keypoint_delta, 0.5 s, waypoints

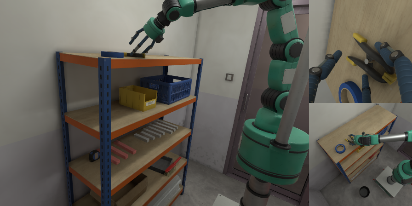R -110 13 1058, -61 67 43, 77 37 51, 88. Camera 751, 2 29 96, 100 -7 0

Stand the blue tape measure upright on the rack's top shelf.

R576462467492488503498494508
